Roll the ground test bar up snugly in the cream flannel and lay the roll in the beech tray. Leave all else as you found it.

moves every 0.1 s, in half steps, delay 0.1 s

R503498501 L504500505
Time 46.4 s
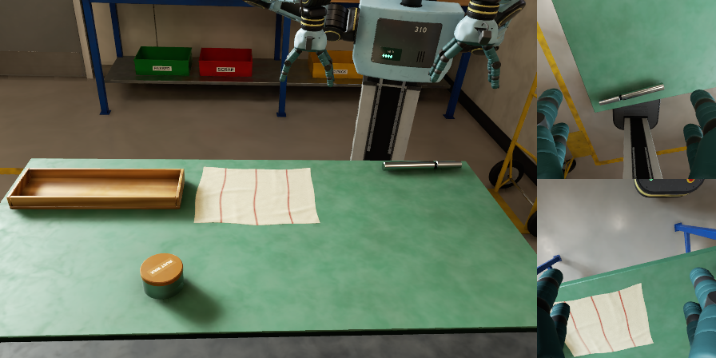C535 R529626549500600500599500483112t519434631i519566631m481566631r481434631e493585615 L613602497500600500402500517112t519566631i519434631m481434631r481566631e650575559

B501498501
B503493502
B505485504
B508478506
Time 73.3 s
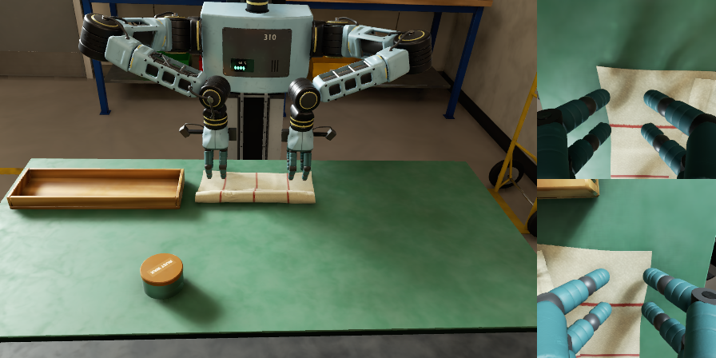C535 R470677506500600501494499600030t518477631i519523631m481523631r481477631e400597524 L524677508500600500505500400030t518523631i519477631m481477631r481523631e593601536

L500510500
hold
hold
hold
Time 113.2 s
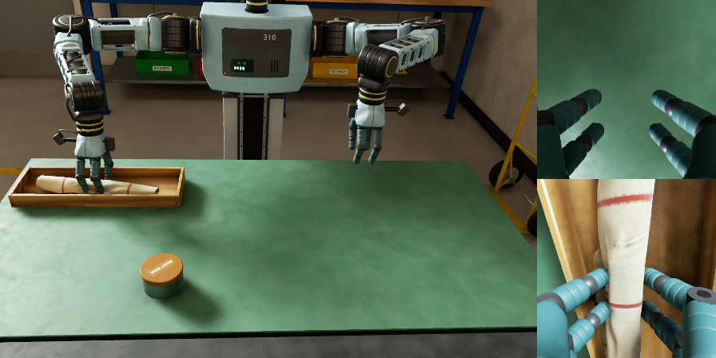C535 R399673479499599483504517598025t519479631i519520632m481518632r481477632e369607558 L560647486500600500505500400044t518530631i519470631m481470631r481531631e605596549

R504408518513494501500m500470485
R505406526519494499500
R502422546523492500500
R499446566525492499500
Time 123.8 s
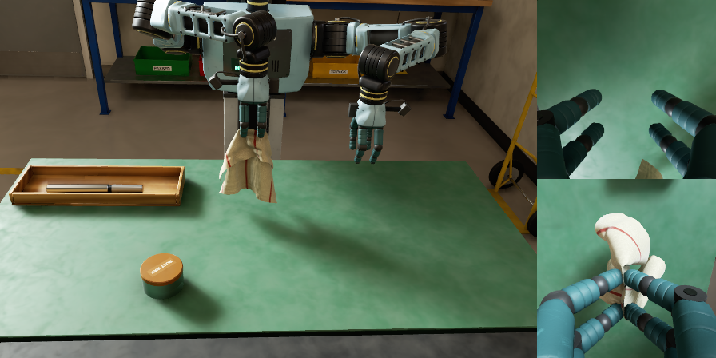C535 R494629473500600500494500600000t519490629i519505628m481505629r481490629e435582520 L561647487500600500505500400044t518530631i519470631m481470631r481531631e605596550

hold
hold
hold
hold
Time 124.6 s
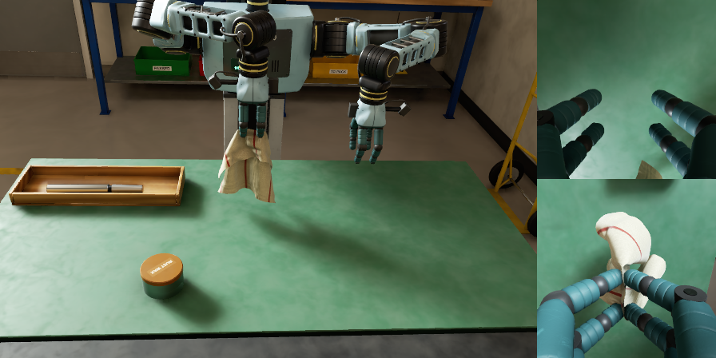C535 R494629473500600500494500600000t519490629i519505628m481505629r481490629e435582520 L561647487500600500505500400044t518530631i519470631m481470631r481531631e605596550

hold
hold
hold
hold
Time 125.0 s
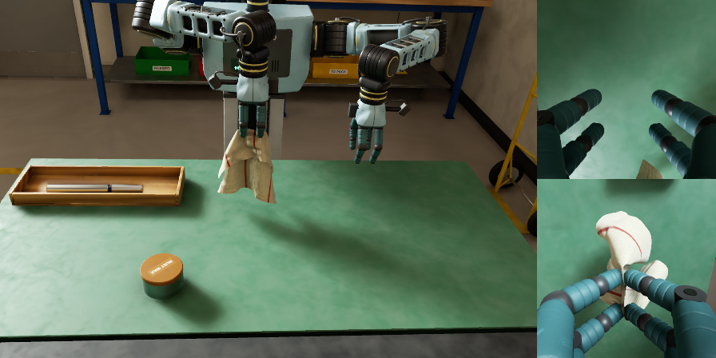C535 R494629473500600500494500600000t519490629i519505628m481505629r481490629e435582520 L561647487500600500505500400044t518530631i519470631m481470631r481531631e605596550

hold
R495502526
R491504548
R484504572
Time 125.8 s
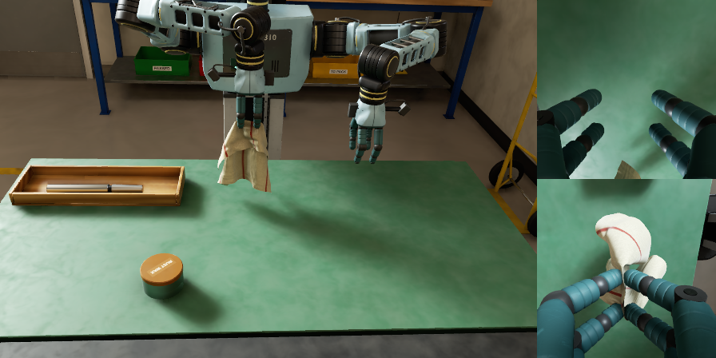C535 R492630487500600499494501600000t519490629i519505628m481505629r481490629e425579523 L561647487500600500505500400044t518530631i519470631m481470631r481531631e605596550

R481508593
R481506593
R481508593
R482510588e468490518
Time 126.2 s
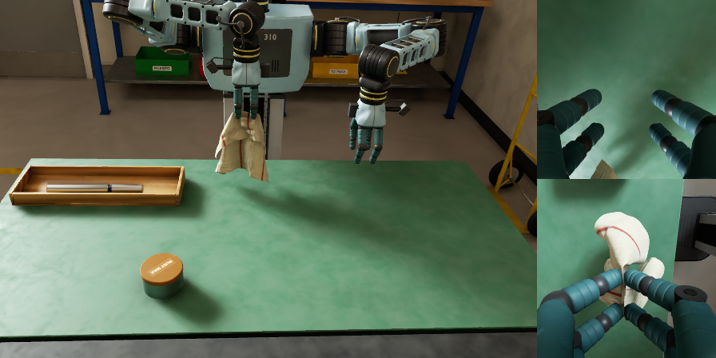C535 R489631502500600499494501600000t519490629i519505628m481505629r481490629e417576526 L561647487500600500505500400044t518530631i519470631m481470631r481531631e605596550

R485516578
R488526541
R493534498
R497540463
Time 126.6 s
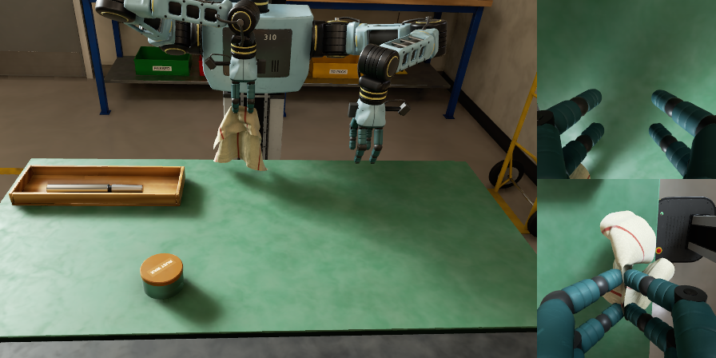C535 R487634512500600499494501600000t519490629i519505628m481505629r481490629e412575528 L561647487500600500505500400044t518530631i519470631m481470631r481531631e605596549

R499542447
R502542444
R502542444e519520482
R503542445
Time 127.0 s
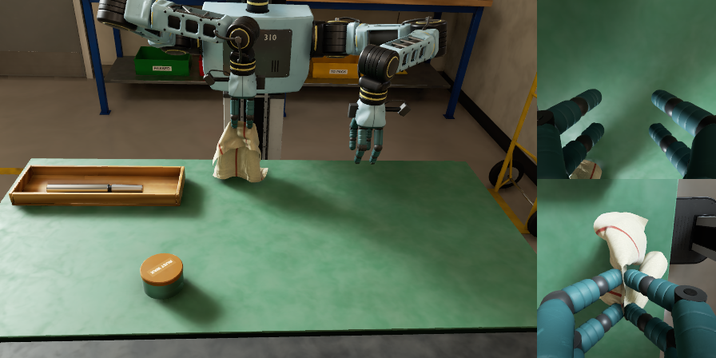C535 R487641504500600501494499600000t519490629i519505628m481505629r481490629e413579525 L561647487500600500505500400044t518530631i519470631m481470631r481531631e605596549

R501544446
R501544446
R499546447
R500546449
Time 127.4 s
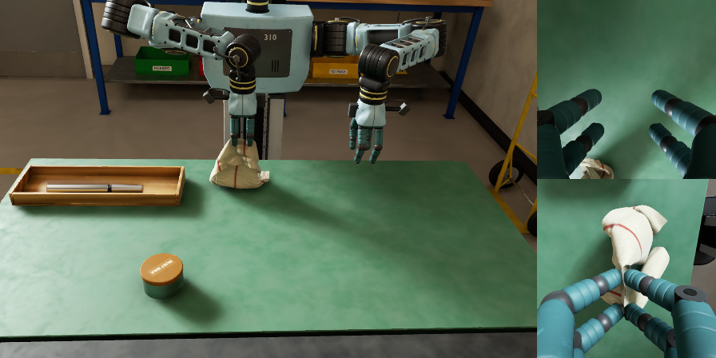C535 R488649494500600501494499600000t519490629i519505628m481505629r481490629e417583522 L561647487500600500505500400044t518530631i519470631m481470631r481531631e605596550

R501548451
R501550451
R501550451e526528484
R501550451
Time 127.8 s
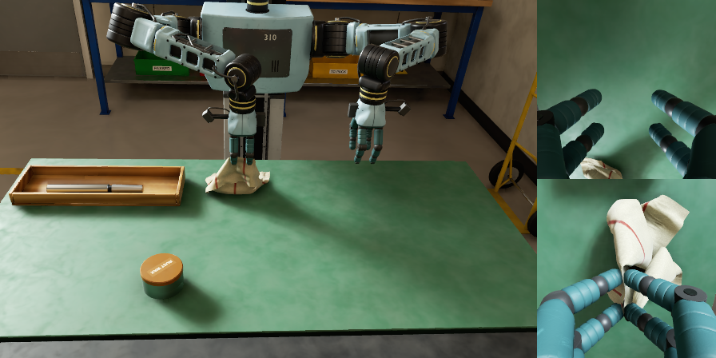C535 R488657486500600501494499600000t519490629i519505628m481505629r481490629e420588519 L561647487500600500505500400044t518530631i519470631m481470631r481531631e605596550

R501550451
R501546451
R501542451
R501538451
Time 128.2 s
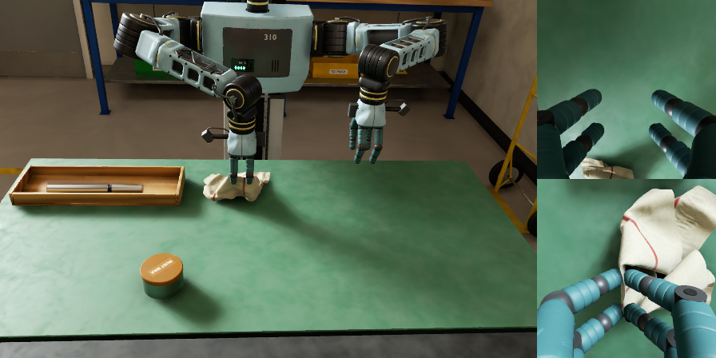C535 R489665477500600501494499600000t519490629i519505628m481505629r481490629e424593517 L561647487500600500505500400044t518530631i519470631m481470631r481531631e605596550

R501534451
R500530449
R501528451
R501524452
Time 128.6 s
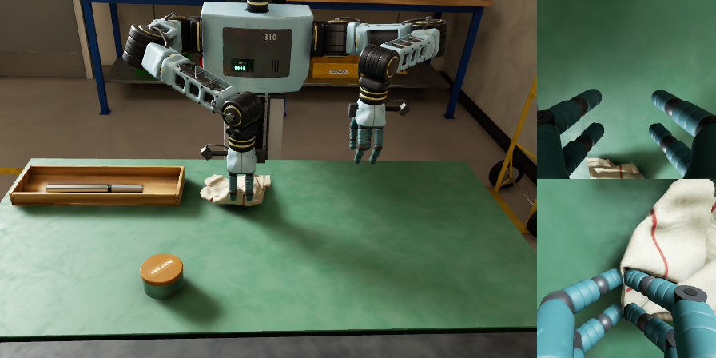C535 R489671469500600501494499600000t519490629i519505628m481505629r481490629e429599515 L561647487500600500505500400044t518530631i519470631m481470631r481531631e605596550

R501522457e542522497
R500514472e531518497
Re517506500
hold
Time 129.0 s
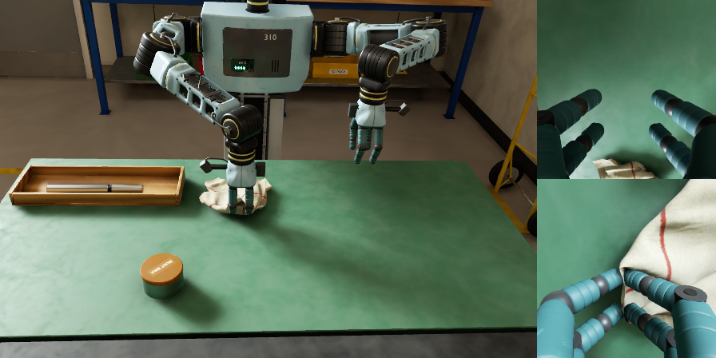C535 R489674462500600501494499600000t519490629i519505628m481505629r481490629e435603514 L561647487500600500505500400044t518530631i519470631m481470631r481531631e605596550

R498498501
hold
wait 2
Rt500522487i500469476m500467474r500534476 L491500504t500503500i500497500m500497500r500502500
Rt500506496i500489492m500488491r500514491 L480500503
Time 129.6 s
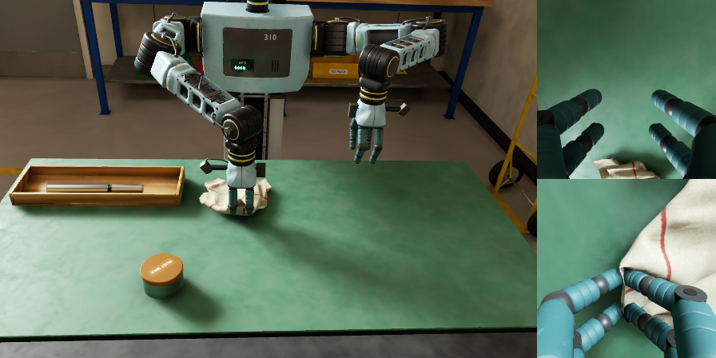C535 R490674461500600500494500600000t519490629i519505628m481505629r481490629e436603514 L561647487500600500505500400044t518530631i519470631m481470631r481531631e605596550

Rt500485502i500517502m500517501r500487501 L468502506
R497496503t500477502i500528503m500528502r500477502 L459502505
R498480501t500475503i500532504m500532503r500472503 L451504506r500501500
R497460499t500487501i500519502m500519502r500483502 L445504506e476488477
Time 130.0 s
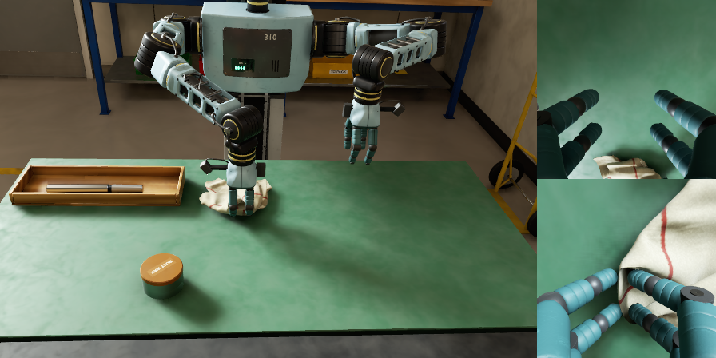C535 R490674461500600500494500600020t519479630i519515629m481515629r481483629e436603514 L557648487500600500505500400050t518533631i519467631m481467631r481532631e604596548

R494442500t500496500 L441504507
R484434504t500501500i500501500m500501500r500499500 L439504508
R462440519 L439504508
R437448532 L439506508
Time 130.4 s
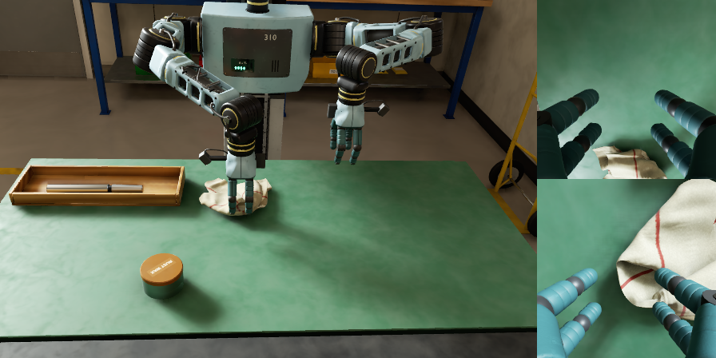C535 R489667461500600500494500600051t519466631i519533631m481534631r481467631e434600515 L548648488500600500505500400050t518533631i519467631m481467631r481533631e600594544

R415456547e403458520 L436506507
R403458554e392458530 L436504507
R398460558 L439504508
R396462558 L443504507
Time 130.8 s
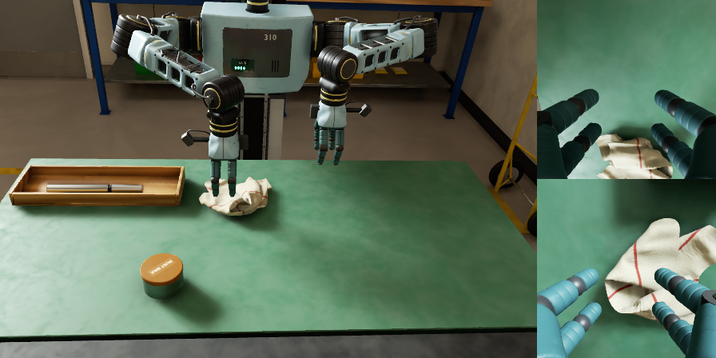C535 R477659467500600499494501600050t519467631i519533631m481533631r481467631e420593518 L538650488500600500505500400050t518533631i519467631m481467631r481533631e595593540

R398464558 L447504507
R402466556 L455504506
R416470549e424488548 L463502505
R433478538 L474502505
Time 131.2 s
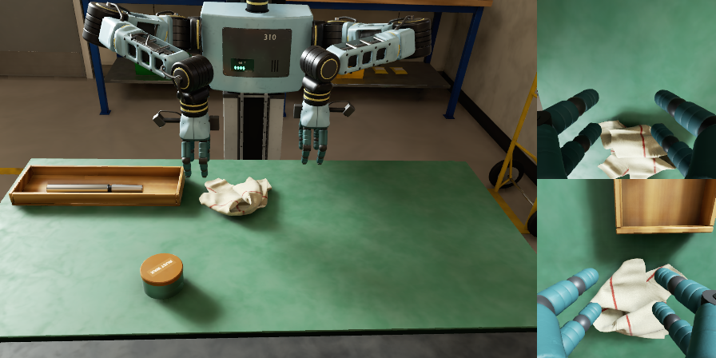C535 R461653476500600499494501600050t519467631i519533631m481533631r481467631e402589525 L529650489500600500505500400050t518533631i519467631m481467631r481533631e590592536

R458486524 L484500504
hold
hold
hold
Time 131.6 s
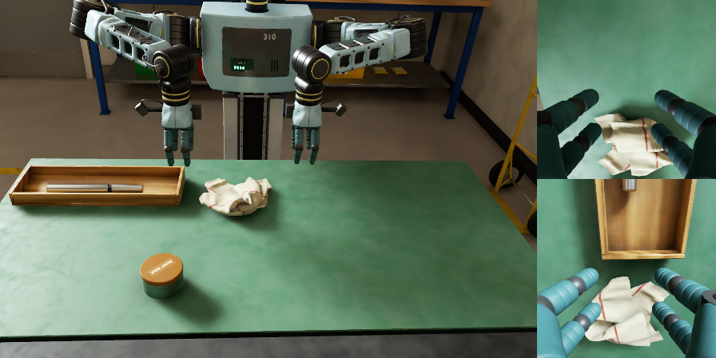C535 R452650481500600500494500600050t519467631i519533631m481533631r481467631e394588531 L525651490500600500505500400050t518533631i519467631m481467631r481533631e588592534

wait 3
L501500502
R503498503 L503500501
hold
hold
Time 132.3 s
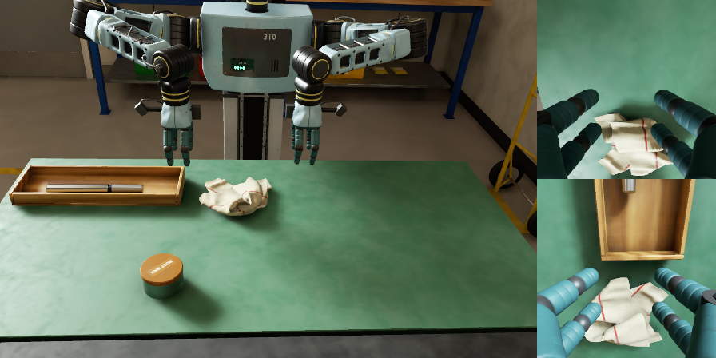C535 R452650481500600500494500600050t519467631i519533631m481533631r481467631e394588531 L525651490500600500505500400050t518533631i519467631m481467631r481533631e588592534

hold
hold
R501502502500508500500t500505500i500495500m500495500r500505500 L497500503500492500500t500495500i500505500m500505500r500495500
R505504502500518500500 L493502505500482500500
R508508503500530500500t500505500i500495500m500495500r500505500 L489506504500470500500t500495500r500495500
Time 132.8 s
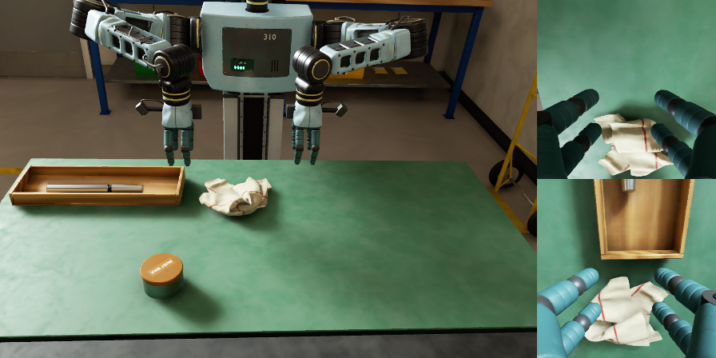C535 R452650481500600500495500600048t519468631i519532631m481533631r481467631e394588531 L526651489500600500506500400048t518532631i519468631m481468631r481532631e588592534

R511510502500540500500t500501500i500499500m500499500r500501500 L485508506500460500500t500499500i500501500m500501500r500499500
R514512503500546500500t500507499i500488498m500488498r500512498 L481510507500454500500t500492499i500512498m500511498r500488498
R513512501500550500500t500502500i500497500m500497500r500503500e514494492 L479510508500452500500t500498500i500503500m500503500r500498500
R514514503500550500500t500508498i500488497m500487497r500512497 L479510506500450500500t500492498i500512497m500512497r500488497
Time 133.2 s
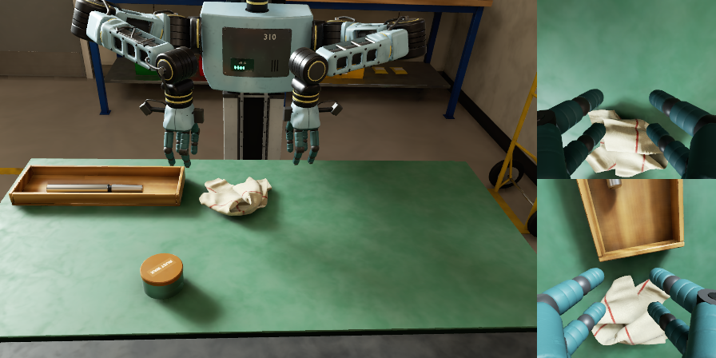C535 R454651481500600500515500599038t519473631i519527631m481528631r481473631e395589530 L523652490500600500526500403038t518527631i519473631m481473631r481527631e586592534

R514512503498550501500t500498501i500503501m500503501r500497501 L479510506500450500500t500502501i500497501m500497501r500503501
R514512503498550501500r500497501 L479510506500448500500
R514512503500550500500m500506501 L479510508498448501500t500504501e483492494
R514512503500552500500 L479510508498450501500
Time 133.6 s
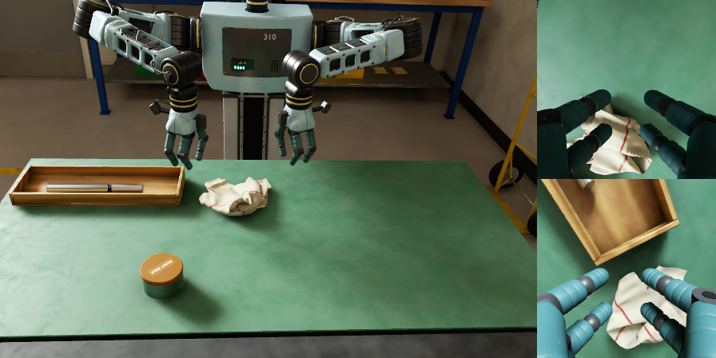C535 R456654481500600500542500591032t519475631i519523631m481523631r481477630e397588529 L520654491500600500552500415031t518525631i519477630m481477630r481523631e584592532

R514512503500552500500 L479510508500450500500m500499500
R514512503500550500500e516494492 L479510506501450502500
R514514503500550500500e516494492 L479510506501448502500
R514514503500550500500e517492494 L479510506500450500500
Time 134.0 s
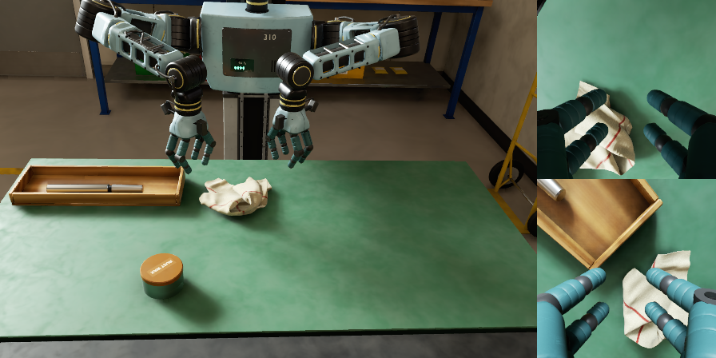C535 R458656481500600500567500574036t519474631i519526631m481526631r481475631e399588528 L516656492500600500575500433036t518526631i519474631m481474631r481525631e581591531

R516514503500550500500 L479510508500450500500
R514512503500552500500 L479510508500450500500
R514512503500550500500 L479510508500448500500
R514512503500550500500 L479510506500448500500
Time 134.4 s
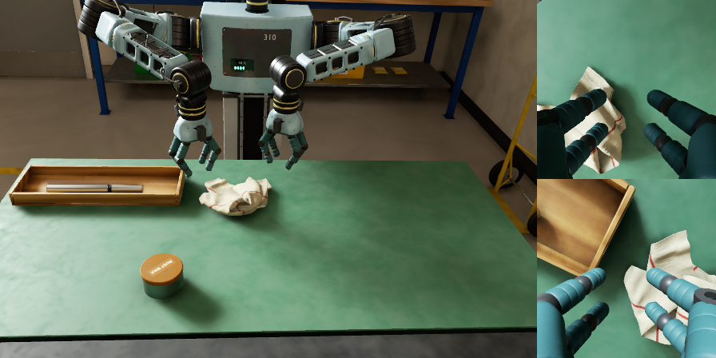C535 R461659481500600500585500552036t519474631i519526631m481526631r481475631e402586527 L513658492500600500591500458036t518526631i519474631m481474631r481525631e578590530

R514512503498550501500 L479510506500450500500
R514512503497550499500 L479510506498452501500
R514512503497548499500e515496494 L481508507498454501500
R511510502500538500500e515496494 L485506506498462501500
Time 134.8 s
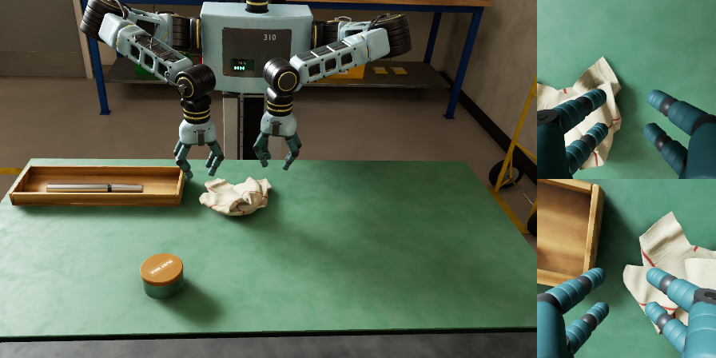C535 R463661481499600500597501526036t519474631i519526631m481526631r481475631e404587526 L509660493500600500599500485036t518526631i519474631m481474631r481525631e575590529

R508506503500528500500e513496495 L489504506501470502500
R505502502500518500500
L497502503
R501500502 L499500503500498500500
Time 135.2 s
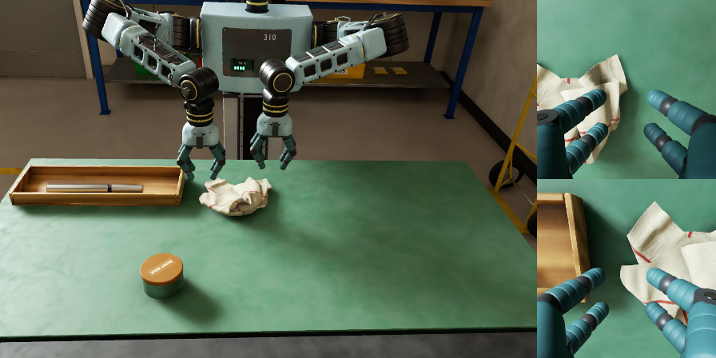C535 R464662481500600500600500507036t519474631i519526631m481526631r481475631e405586525 L507661493500600500600500504036t518526631i519474631m481474631r481525631e573589528

hold
hold
hold
R506512493497500499500t500506500i500495500m500495500r500505500
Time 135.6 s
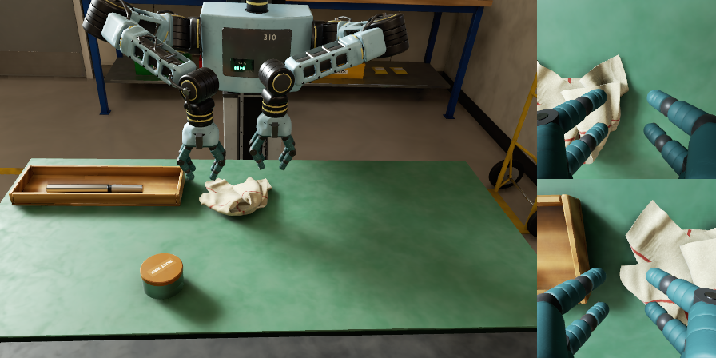C535 R465662481500600500600500505036t519474631i519526631m481526631r481475631e405586525 L507661493500600500600500505036t518526631i519474631m481474631r481525631e573589528

R511526485494500500500
R519542476491500499500t500506500i500495500r500505500
R519550471489500500500t500501500i500499500r500501500
R517552477491498499500t500506498i500492498m500492498r500508498
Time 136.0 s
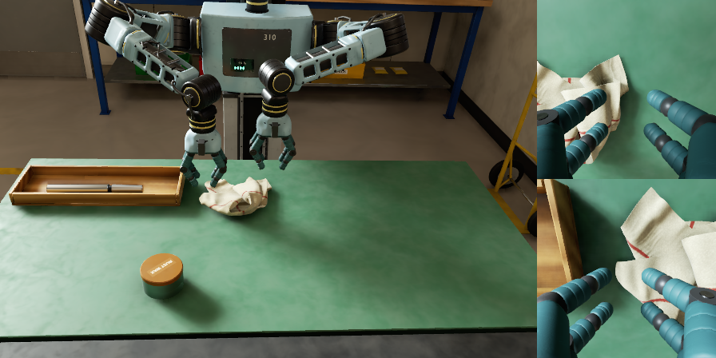C535 R466667478500600497600500505025t519480631i519521631m481522631r481479631e407587524 L507661493500600500600500505036t518526631i519474631m481474631r481525631e573589528

R511550485t500501500i500498500m500498500r500502500
R506542493496500500500t500505498i500493498m500495498r500506498e513518489
R502536499t500498501i500501501m500501501r500498501e510512492
R501526502e509508495
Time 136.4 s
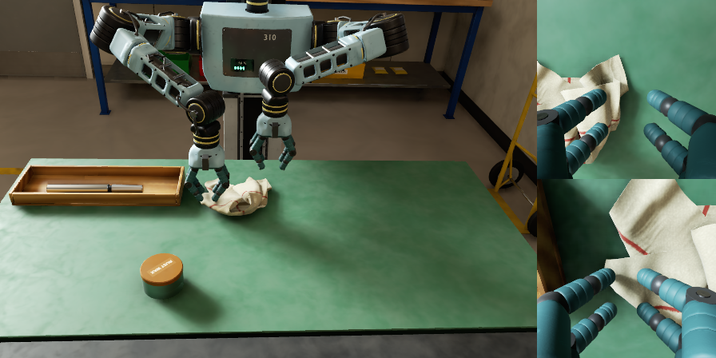C535 R468675475500600494600500506017t519483630i519516630m481517630r481483630e410591521 L507661493500600500600500505036t518526631i519474631m481474631r481525631e573589528

R499522503i500503501e505508496
hold
R501506502
hold
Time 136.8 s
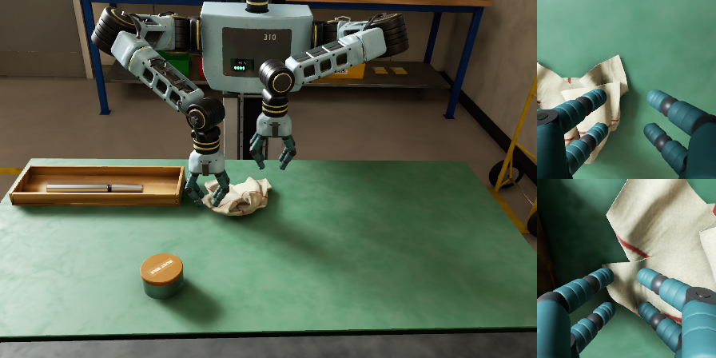C535 R468678475500600493600500505021t519481631i519518631m481519631r481481631e411592520 L507661494500600500600500505036t518526631i519474631m481474631r481525631e573589528

hold
R499504503499498498500t500506500i500496501m500495500r500505500
R499502503499498492500
R501502502m500495500r500506500
R501502502500500494500t500506500i500495500m500495500r500505500
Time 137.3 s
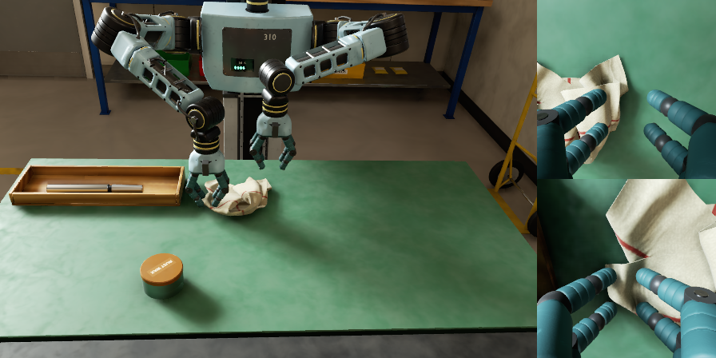C535 R468678475501600493600499506015t519485631i519516631m481516631r481484631e411592520 L507661494500600500600500505036t518526631i519474631m481474631r481525631e573589528

R503502503t500505500i500494500m500495500r500505500
R505502502t500505500i500494500m500495500r500505500
R507502502499500498500t500505500i500495500m500495500r500505500
R507502502t500505500i500495500m500495500r500506500
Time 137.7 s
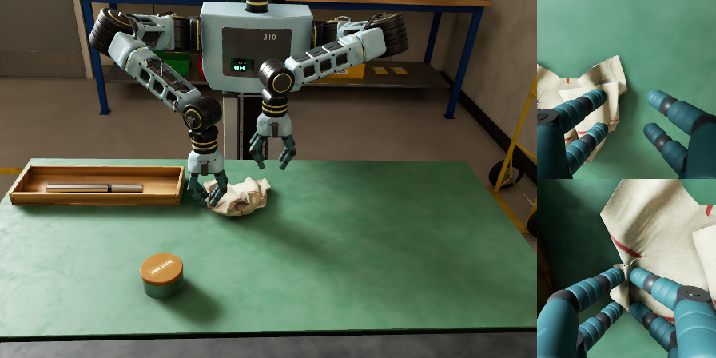C535 R469678475504600493600496506003t519491631i519510631m481511631r481489631e409593521 L507661494500600500600500505036t518526631i519474631m481474631r481525631e573589528

R507502502t500505500i500495500m500495500r500506500
R508502503t499500500i500494500m500495500r500506500
R510502503i500498499m500494499r500507499
Rm500492499
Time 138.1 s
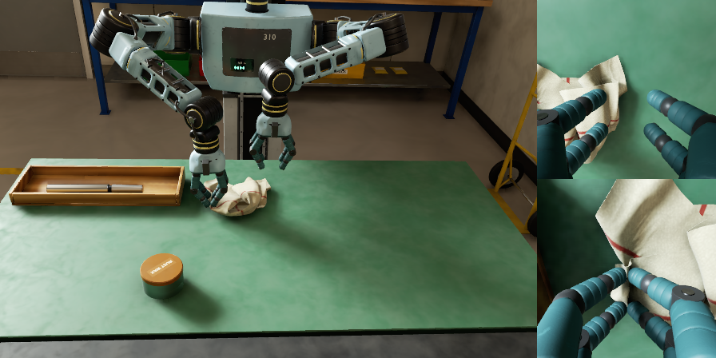C535 R470678476505600493600496506000t519493632i519509632m481508632r481493632e410593520 L507661494500600500600500505036t518526631i519474631m481474631r481525631e573589528

Rt500509496i500488494m500488494r500513493
R503502501t500521489i500471482m500471481r500530480
Rt500530480i500458466m500458464r500543463
Rt500533477i500455460m500456459r500545458
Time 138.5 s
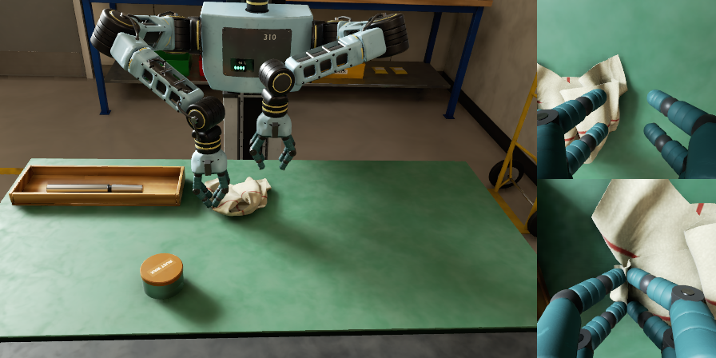C535 R471678476505600493600496506000t518492631i519508632m481507632r481494633e411593520 L507661494500600500600500505036t518526631i519474631m481474631r481525631e573589528

Rm500458461r500542460
hold
L502502499
L504516494500500494500
L506534487500500489500
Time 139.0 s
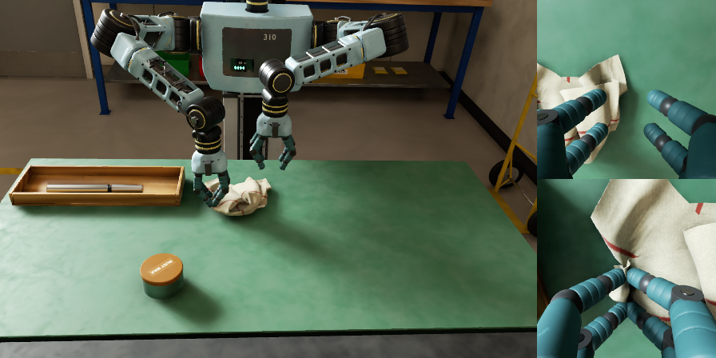C535 R471678475505600493600496506000t518493631i519507632m481505631r481496631e411593520 L507661493500600500600500505036t518526631i519474631m481474631r481525631e573589528

L507550480501500485500
L507556478500500483500
L506556483
L505550490
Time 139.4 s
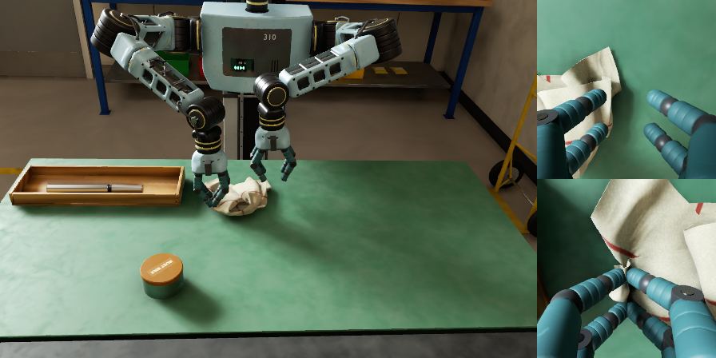C535 R471678475505600493600496506000t518493631i519507632m481505631r481496631e411593520 L508669490508600501600492505036t518526631i519474631m481474631r481525631e569592526

L503542497
L504534500
L505528502
L510520503
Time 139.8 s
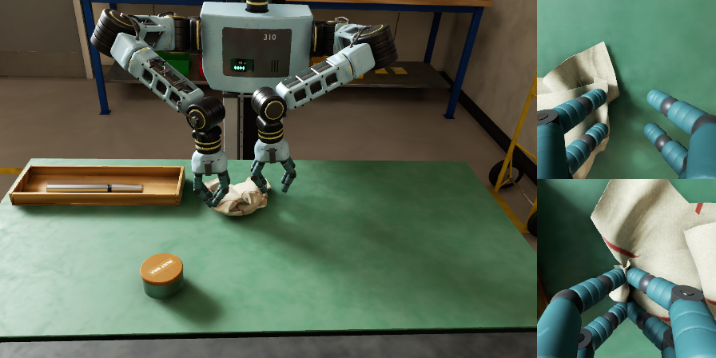C535 R471678475505600493600496506000t518493631i519507632m481505631r481496631e411593520 L509676489510600501599490505036t518526631i519474631m481474631r481525631e566595524

L518512502
L525504503
L529502504
L529502504
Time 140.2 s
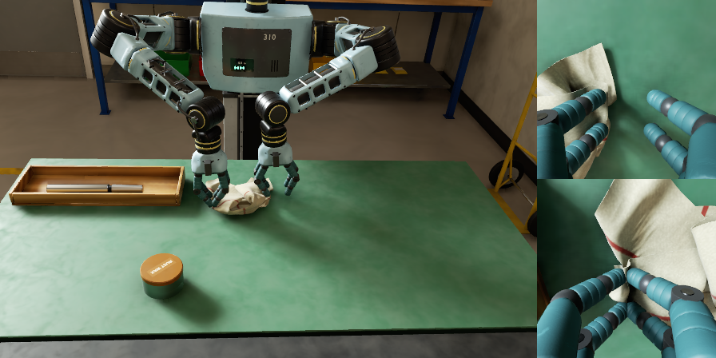C535 R471678475505600493600495506000t518493631i519507632m481505631r481496631e411593520 L511678489510600500599490505036t518526631i519474631m481474631r481525631e568596525

L531502503
L531502503
L531500503i500501500
L531500503
